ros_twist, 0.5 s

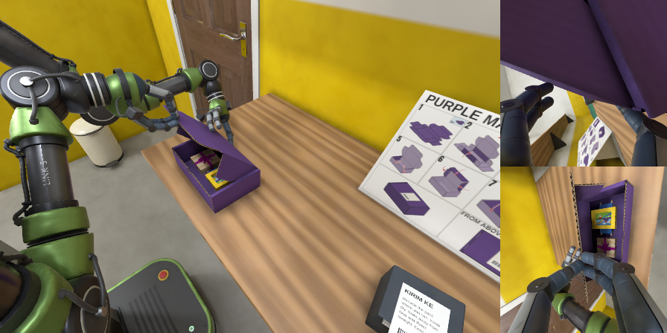R 389 36 1065, 65 -3 -76, -76 4 -65, 0, tips 0 -7 144, 12 5 146, -12 5 146. L 536 65 919, -47 -85 -21, 43 -1 -90, 88, tips 0 53 146, 12 -52 147, -12 -52 146. Base. Camera 247 -448 1371, 42 56 -71, 78 -63 -3

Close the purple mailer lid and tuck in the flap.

right_twist: {linear: {x: -0.038, y: 0.002, z: -0.066}, angular: {x: -0.01, y: -0.10, z: 0.00}}
right_gripper: {position: 0.000}
right_thumb: {thumb_x: 0.000, thumb_y: 0.000, thumb_z: 0.000}
right_index: {index_x: 0.000, index_y: 0.000, index_z: 0.000}
right_middle: {middle_x: 0.000, middle_y: 0.000, middle_z: 0.000}
left_twist: {linear: {x: 0.000, y: -0.001, z: 0.001}, angular: {x: 0.00, y: -0.02, z: 0.00}}
left_gripper: {position: 0.088}
left_thumb: {thumb_x: 0.000, thumb_y: 0.000, thumb_z: 0.000}
left_index: {index_x: 0.000, index_y: 0.000, index_z: 0.000}
left_middle: {middle_x: 0.000, middle_y: 0.000, middle_z: 0.000}
cmd_vel: {linear: {x: 0.000, y: 0.000}, angular: {z: 0.000}}
